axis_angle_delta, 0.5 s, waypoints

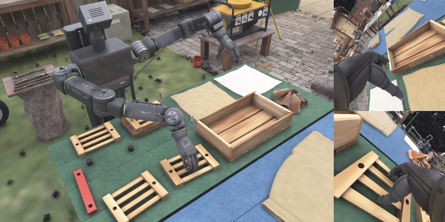R 702 31 29, 0 0 -100, 99 -16 0, 61, tips 13 3 104, 18 76 105, 3 76 105, -11 77 102, -22 75 92. L 477 455 251, 0 -1 -100, -98 -21 0, 81, tips 13 10 103, 18 -89 104, 3 -90 105, -11 -90 102, -24 -88 86. Base. Camera 1284 -450 858, -66 44 -60, 59 80 -6

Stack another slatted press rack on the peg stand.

right position: 0.1 0.0 -1.4; gripper: 6.1; thumb: 0.0 0.0 0.0; index: 0.0 0.0 0.0; middle: 0.0 0.0 0.0; little: -0.1 0.3 -0.1
left position: 0.0 0.0 0.0
base: 0.0 0.0 0.0
